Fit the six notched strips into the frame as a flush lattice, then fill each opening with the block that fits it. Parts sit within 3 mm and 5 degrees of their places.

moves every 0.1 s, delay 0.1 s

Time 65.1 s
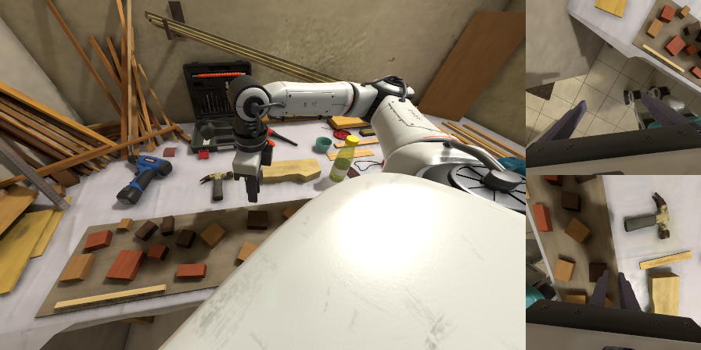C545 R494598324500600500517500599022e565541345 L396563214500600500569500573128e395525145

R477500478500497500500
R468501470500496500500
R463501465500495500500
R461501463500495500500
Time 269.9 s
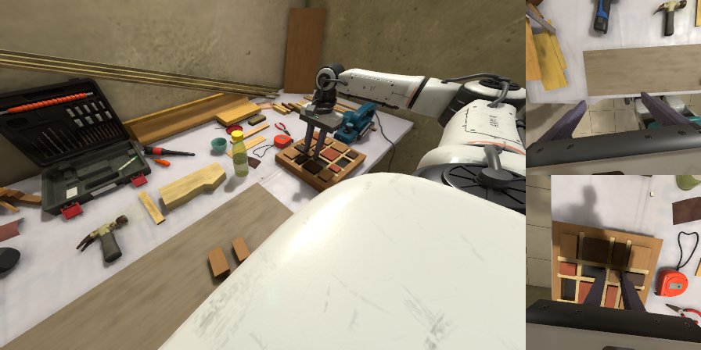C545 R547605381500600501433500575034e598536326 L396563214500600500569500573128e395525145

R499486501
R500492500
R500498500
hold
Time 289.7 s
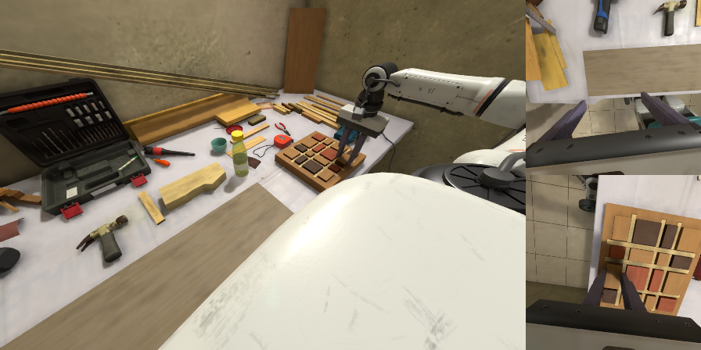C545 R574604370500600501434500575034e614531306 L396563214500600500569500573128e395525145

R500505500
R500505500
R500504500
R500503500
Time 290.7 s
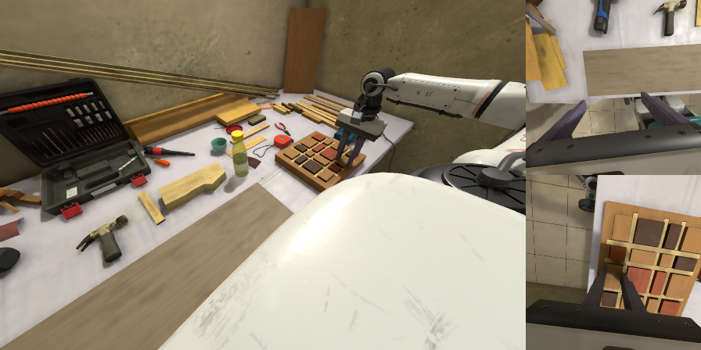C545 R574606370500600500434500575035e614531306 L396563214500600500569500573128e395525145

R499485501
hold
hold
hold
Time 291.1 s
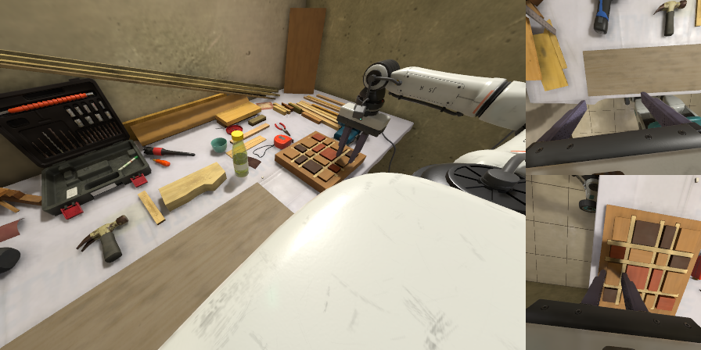C545 R574602370500600501434500575037e614532306 L396563214500600500569500573128e395525145

hold
hold
R500491500
R500481501500500500533
R498471501
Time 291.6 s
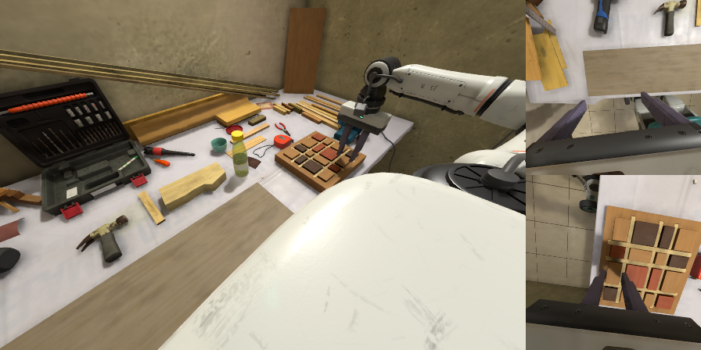C545 R574598370500600501434500575037e614532306 L396563214500600500569500573128e395525145

R495465501
R493462501
R494463501
R495467500
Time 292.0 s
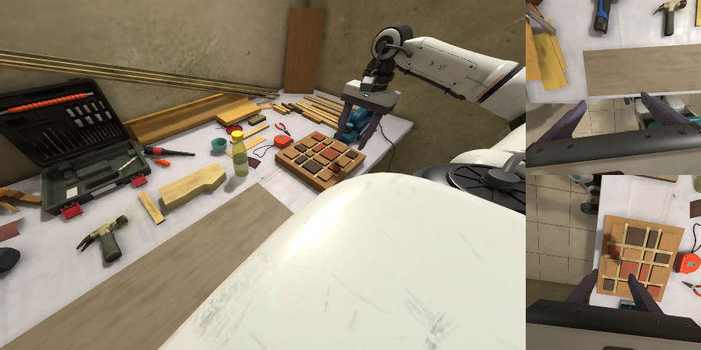C545 R572582371500600501434499575070e612532309 L396563214500600500569500573128e395525145

R496473500
R497482501e495495507
R498491501e498493502
R499497500
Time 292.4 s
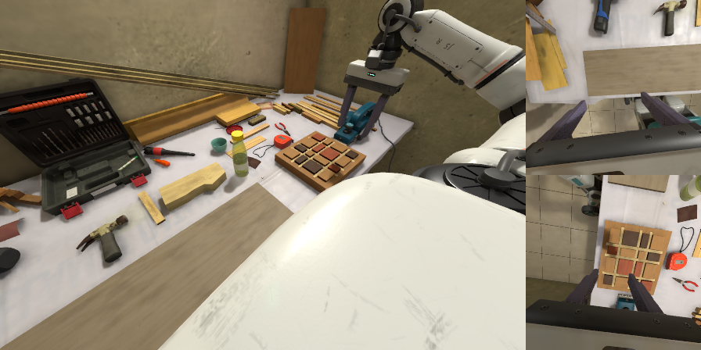C545 R571573371500600500434500575070e610530311 L396563214500600500569500573128e395525145

hold
hold
hold
hold
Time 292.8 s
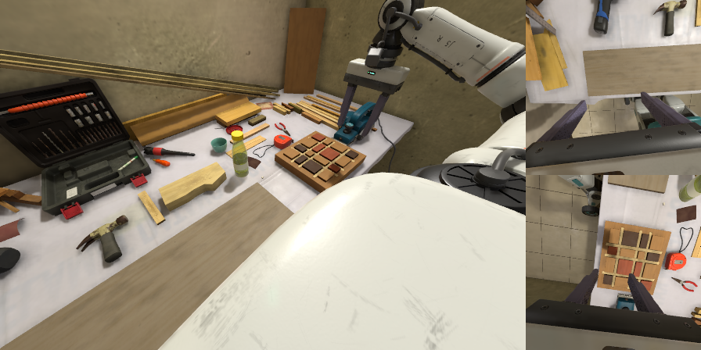C545 R571573371500600501434500575070e610530311 L396563214500600500569500573128e395525145

hold
hold
hold
hold
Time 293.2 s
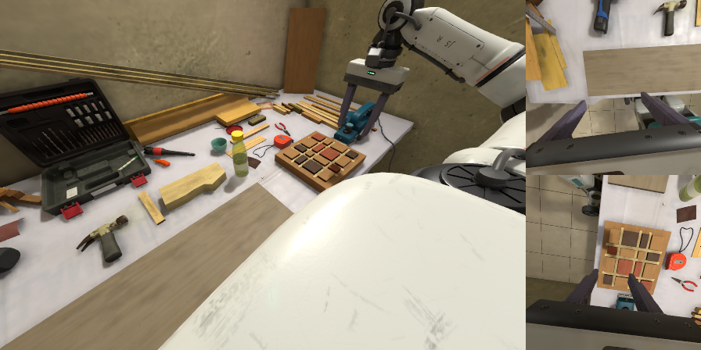C545 R571573371500600501434500575070e610530311 L396563214500600500569500573128e395525145

done
